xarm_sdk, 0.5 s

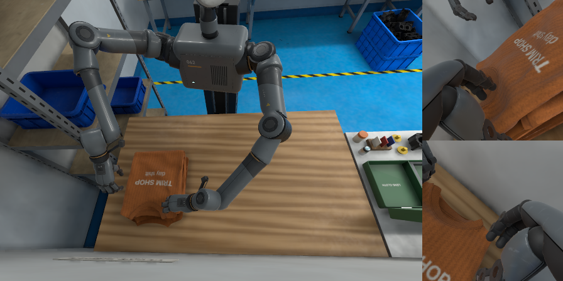R 607 -299 194, -6 -2 -100, 96 26 -6, 41, tips 16 18 124, 26 76 125, 6 76 125, -15 76 121. L 636 -52 93, 4 -23 -97, -21 95 -23, 70, tips 17 -8 124, 28 -97 126, 6 -91 124, -17 -92 121. Base. Camera 746 192 957, -45 -17 -87, -21 97 -8
right.set_servo_cartesian([607.0, -298.9, 194.0, -176.4, 0.2, 104.9])
right.set_gripper_position(364)
right.move_thumb(16.4, 18.2, 123.6)
right.move_index(26.2, 75.7, 124.6)
right.move_middle(5.6, 75.9, 124.7)
right.move_ring(-15.2, 76.0, 121.2)
left.set_servo_cartesian([636.3, -52.2, 92.6, -166.7, -0.5, -167.4])
left.set_gripper_position(620)
left.move_thumb(17.0, -7.6, 124.4)
left.move_index(28.1, -96.9, 126.2)
left.move_middle(5.6, -91.3, 124.4)
left.move_ring(-16.6, -91.8, 120.9)
base.move(0.0, 0.0, 0.0)

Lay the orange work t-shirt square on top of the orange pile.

right.set_servo_cartesian([606.8, -299.0, 194.1, -176.4, 0.2, 104.9])
right.set_gripper_position(367)
right.move_thumb(16.6, 18.8, 123.6)
right.move_index(26.0, 75.8, 124.6)
right.move_ring(-14.9, 75.2, 121.1)
left.set_servo_cartesian([637.8, -56.6, 77.7, -167.6, -0.3, -167.5])
left.set_gripper_position(460)
left.move_thumb(16.9, -13.1, 123.6)
left.move_index(26.6, -78.6, 124.5)
left.move_middle(5.6, -81.2, 124.4)
left.move_ring(-16.2, -81.7, 120.8)
base.move(0.1, 0.0, 0.0)
